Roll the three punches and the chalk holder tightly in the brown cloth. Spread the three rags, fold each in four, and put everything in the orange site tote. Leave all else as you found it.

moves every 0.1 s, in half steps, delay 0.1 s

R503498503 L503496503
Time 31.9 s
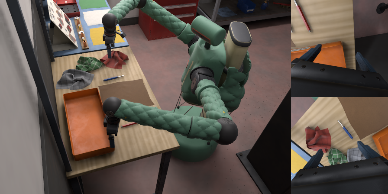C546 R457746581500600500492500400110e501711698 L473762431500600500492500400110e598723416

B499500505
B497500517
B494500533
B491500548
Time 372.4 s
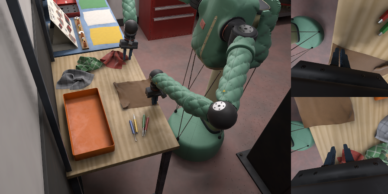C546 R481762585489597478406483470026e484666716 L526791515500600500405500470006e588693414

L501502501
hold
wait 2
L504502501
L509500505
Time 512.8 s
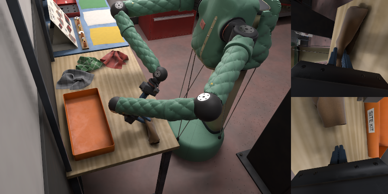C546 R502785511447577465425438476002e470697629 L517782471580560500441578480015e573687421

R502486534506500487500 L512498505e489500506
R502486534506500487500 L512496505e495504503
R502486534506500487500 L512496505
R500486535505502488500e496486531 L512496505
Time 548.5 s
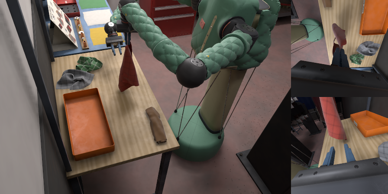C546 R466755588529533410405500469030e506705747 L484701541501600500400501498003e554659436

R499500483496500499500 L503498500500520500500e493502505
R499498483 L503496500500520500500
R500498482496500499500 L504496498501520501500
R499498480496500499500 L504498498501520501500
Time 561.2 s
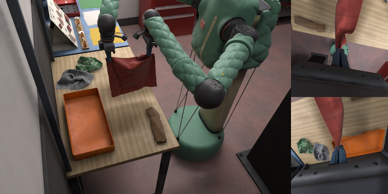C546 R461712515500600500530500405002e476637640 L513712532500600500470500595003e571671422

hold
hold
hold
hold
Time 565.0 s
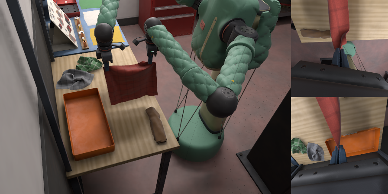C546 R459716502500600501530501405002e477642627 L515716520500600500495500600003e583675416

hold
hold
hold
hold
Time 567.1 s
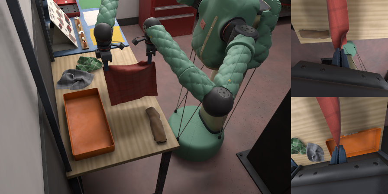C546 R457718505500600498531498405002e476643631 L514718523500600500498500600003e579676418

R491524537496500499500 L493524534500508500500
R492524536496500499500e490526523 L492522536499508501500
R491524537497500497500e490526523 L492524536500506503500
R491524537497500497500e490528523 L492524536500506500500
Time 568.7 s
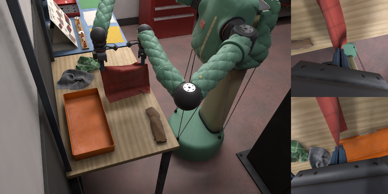C546 R448743532504599489530488405002e470656659 L506743550500600500514500599003e554688434

R493530529 L492530530500504500500
R492532530 L493532532
R493532532497500500500 L493532532501504501500
R492530530 L495530530
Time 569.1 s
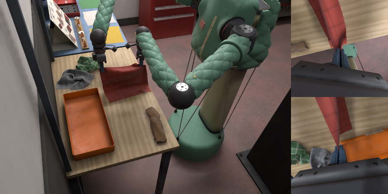C546 R446750538504599488530487406002e470661665 L504750556500600500517500599003e548692439

R492530530 L493530529500504500500
R494530527499498499500 L493530529
R497518519 L497518519500502500500
L502506507
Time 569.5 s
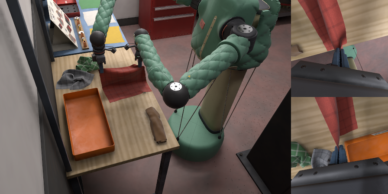C546 R444757544505599486530486406002e470665670 L502757561500600500519500598003e544696443

L503498500
R504496498
hold
hold
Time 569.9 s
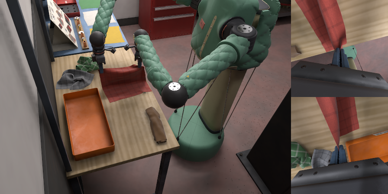C546 R444758545505599486531485406002e470666671 L502758562500600500520500598003e543697444

R503498500
R503498497 L501498499
hold
L504496498
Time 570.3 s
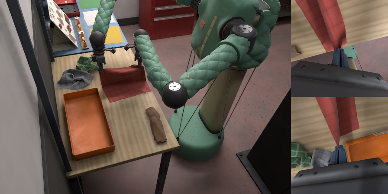C546 R444758545505599486531485406002e470666671 L502758562500600500520500598003e543697444

hold
hold
L501498501
hold
hold
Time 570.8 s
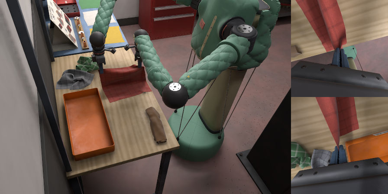C546 R444758545505599486531485406002e469666671 L502758562500600500519500598003e544697444

R499510513e499512499 L499512513500502500500
R496524523497500500500e497524506 L496526523
R492532530e498532511 L495534530500504500500
R490534532e498532509 L492532530
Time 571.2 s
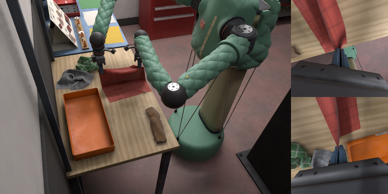C546 R444760547505599485531485406002e470667673 L502761564500600500521500598003e542699446

R492532530499500499500 L492532530499504501500
R493530529497500500500 L493530529
R495530530497500500500 L496530529500504500500
R495532530 L494530527
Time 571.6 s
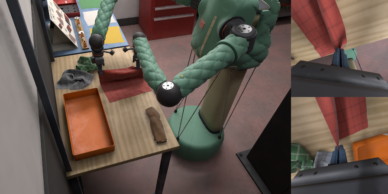C546 R441768553505599484531483406002e470671677 L500768570500600499523501597003e538703451

R492530530499500499500 L493530529500504500500
R492528527497500500500 L493530529501504501500
R492528530497500500500 L493530529501504501500
R493530532497500500500 L495530530500506500500
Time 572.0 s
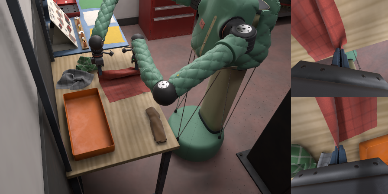C546 R439775559506598482530481407002e471675683 L498775576500600500525500597003e534707457

R492528530496500499500e502524513 L493528532500506500500
R492528530e502528513 L493528532501506501500
R490526532497500500500e502530513 L493526532500504503500
R492524533497500500500e504528514 L492524530499504501500
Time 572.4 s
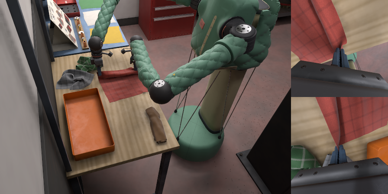C546 R437781566507598480530479407002e472679688 L496781583500600500529500596003e531712463

R492522536496500499500 L493522534500508500500
R491518534496500499500 L492518533500508500500
R490512532496500499500 L492512533501508501500
R493512532496500499500 L493514529501508501500
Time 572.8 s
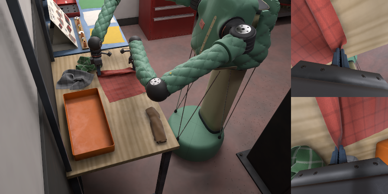C546 R435787573507597477530476408002e474683695 L494786590500600499534501594003e527715470

R494508524 L496508523501508501500
R497504516499500499500 L498504514
L500500506
L503498500500500500500
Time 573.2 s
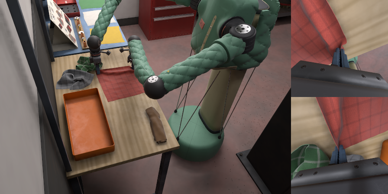C546 R433789579508597475530474408002e475685699 L492789595500600500538500592003e525716475

hold
R503496500
hold
hold
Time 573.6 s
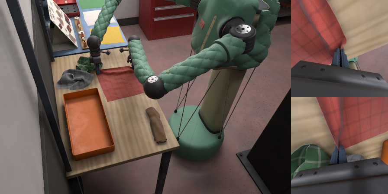C546 R433789579508597475530474408002e475685699 L492789595500600500538500592003e524716475

hold
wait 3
R503496497 L503498497
hold
R504496498
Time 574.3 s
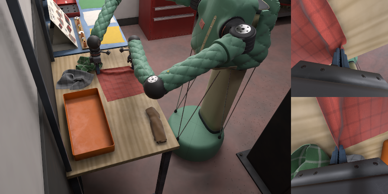C546 R433789579508597475530474408002e475685699 L492789595500600500538500592003e524716475

hold
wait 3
L503494500501500499500
L501492499504500498500
L501486496510500498500
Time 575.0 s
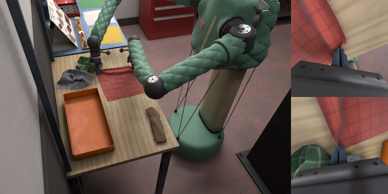C546 R433789579508597475530474408002e475685699 L492789595501600500538499592003e525716475

L503480494515500498500
L501476493520500496500
L501476493521500495500
L500474494522500493500
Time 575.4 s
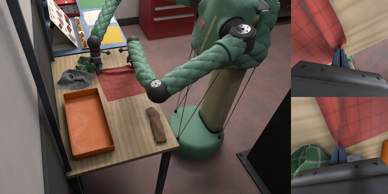C546 R433789579508597475530474408002e475685699 L492785594503599512538488592003e528718469

L501476496522500496500
L503482497524498494500
L503488500524498494500
L501494501525498493500
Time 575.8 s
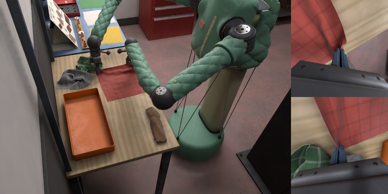C546 R433789579508597475530474408002e475685700 L492781593507596528536472589003e534722462

L503498503525498496500
L504500501524496494500
L506498503522498496500
L504498501515498498500
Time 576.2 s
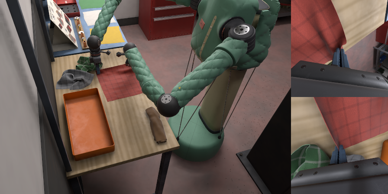C546 R433789579508597475530474408002e475685700 L492781594510589544533455583003e541729457

L503498503508498500500
L501498501
L503498500501500499500
hold
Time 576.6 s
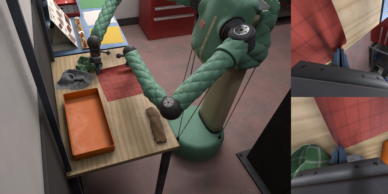C546 R433789579508597475530474408002e475685700 L492782594510587549532451581003e544732455

hold
hold
L503500500e497498503
L503502500
L503506500
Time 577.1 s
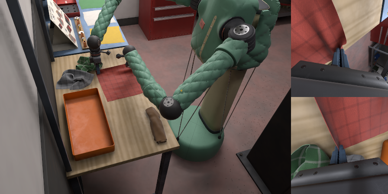C546 R433789579508597475530474408002e475685700 L492782594511586549532450581003e544732455

L503510500
L503512500499500501500
L501516499497502503500
L501516496492502503500
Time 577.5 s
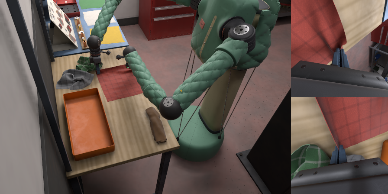C546 R433789579508597475530474408002e475685699 L492785594510587549533451581003e544732456

L501516493488502505500
L500514492486502504500
L500514492486504504500
L498508493489502503500
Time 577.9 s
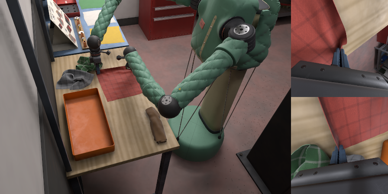C546 R433789579508597475530474408002e475685700 L492788593509591541535459584003e542731457

L501504496493502502500
hold
hold
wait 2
L503498500
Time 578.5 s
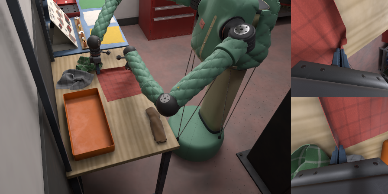C546 R433789579508597475530474408002e475685699 L491790593509593537537463585003e540730459

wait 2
L503498500499500501500
L503498500496498502500
L504498501489498503500
L503500503483498504500
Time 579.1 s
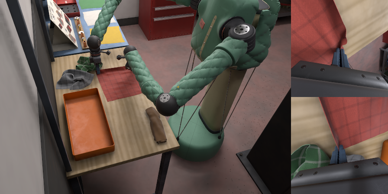C546 R433789579508597475530474408002e475685700 L491790593508593535536465586003e540729459

L503500505478498504500
L503502503475498504500
L504500504475498507500
L504502504475498507500
